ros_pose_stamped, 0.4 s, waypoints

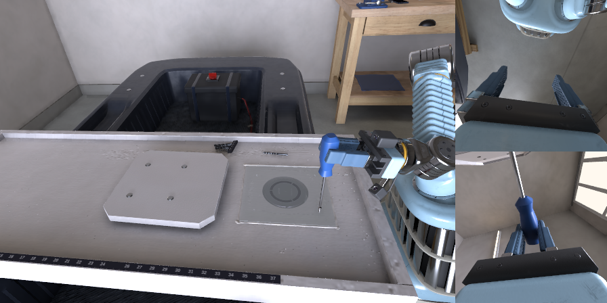R 450 -642 956, 18 -97 19, 98 18 -1, 29. L 311 -31 961, 0 0 -100, 0 100 0, 94. Camera 925 -758 1298, -80 -14 -59, -13 99 -7
right_pose: {position: {x: 0.4498, y: -0.6419, z: 0.9556}, orientation: {x: 0.406, y: 0.489, z: -0.497, w: 0.591}}
right_gripper: {position: 0.0286}
left_pose: {position: {x: 0.3110, y: -0.0308, z: 0.9614}, orientation: {x: 0.000, y: -1.000, z: 0.000, w: 0.000}}
left_gripper: {position: 0.0940}

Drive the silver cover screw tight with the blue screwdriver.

right_pose: {position: {x: 0.4502, y: -0.6430, z: 0.9496}, orientation: {x: 0.487, y: 0.414, z: -0.591, w: 0.492}}
right_gripper: {position: 0.0000}
left_pose: {position: {x: 0.3112, y: -0.0310, z: 0.9614}, orientation: {x: 0.000, y: -1.000, z: 0.000, w: 0.000}}
